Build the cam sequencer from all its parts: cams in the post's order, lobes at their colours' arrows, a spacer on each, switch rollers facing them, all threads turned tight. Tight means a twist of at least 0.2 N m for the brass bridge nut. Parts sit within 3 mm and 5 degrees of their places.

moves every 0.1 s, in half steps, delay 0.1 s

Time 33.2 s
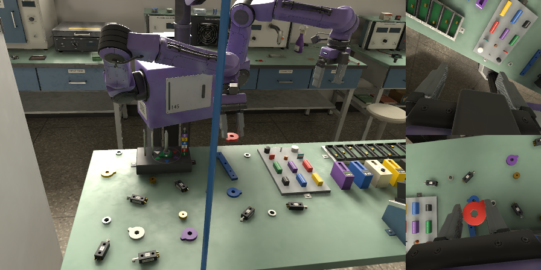C530 R521624456510586451402500479043e434559472 L612597507500600500408500460094e537544544

B496501423
B497501428
B497501433
L501500502 B498501439
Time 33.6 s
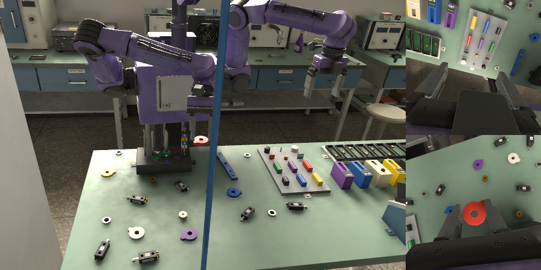C530 R497624450500586450400500500043e416559484 L597597481500600500402500480094e531544534

B498501446
L501500502 B498501453
B498501460
R501498502 B499501468
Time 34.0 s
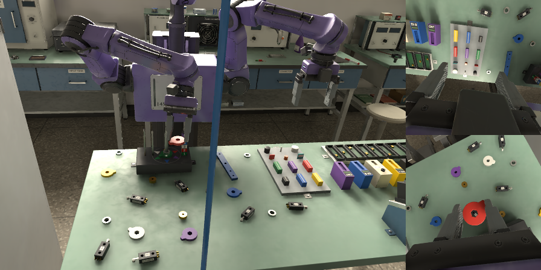C530 R481624450493586450401500514043e405559494 L584597466500600500400500494094e526544527

L503500503 B500501477
R504500499 B500501485
hold
hold
